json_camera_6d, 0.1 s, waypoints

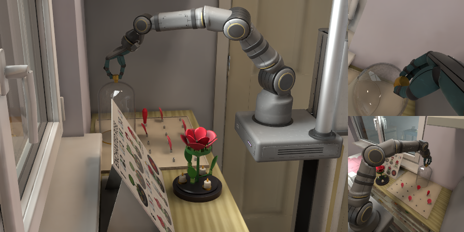R -209 -144 1585, -1 93 37, -98 -9 20, 19, tips 13 23 104, 18 54 105, 3 56 105. Base. Camera 711, 1 -93 -37
{"arm": {"position": [-0.209, -0.144, 1.585], "rotation": [-0.214, 0.356, -0.910, -0.977, -0.087, 0.196], "gripper": 0.019, "thumb": [0.013, 0.023, 0.104], "index": [0.018, 0.054, 0.105], "middle": [0.003, 0.056, 0.105]}, "base": [0.000, 0.000, 0.000]}

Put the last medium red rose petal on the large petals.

{"arm": {"position": [-0.208, -0.157, 1.580], "rotation": [-0.223, 0.354, -0.908, -0.975, -0.089, 0.205], "gripper": 0.004, "thumb": [0.016, 0.047, 0.095], "index": [0.017, 0.039, 0.100], "middle": [0.004, 0.047, 0.102]}, "base": [0.001, 0.000, -0.001]}
